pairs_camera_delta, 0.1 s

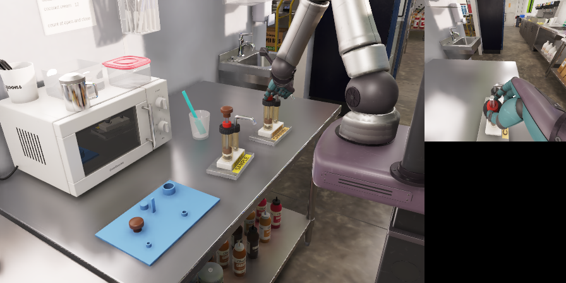R 218 -173 1365, -39 53 75, 72 -33 61, 12, tips 15 28 124, 15 66 125, 6 44 65, -10 42 57, -22 41 52. Base. Camera 660, -3 -89 -46

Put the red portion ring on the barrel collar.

position x=+0 y=-2 z=+0 grip=-12 thumb thumb_x=+0 thumb_y=+2 thumb_z=+0 index index_x=+0 index_y=-2 index_z=+0 middle middle_x=+0 middle_y=+0 middle_z=+0 ring ring_x=+0 ring_y=+0 ring_z=+0 little little_x=+1 little_y=-1 little_z=+1 | base forward=+0 left=+0 turn_left=+0.0
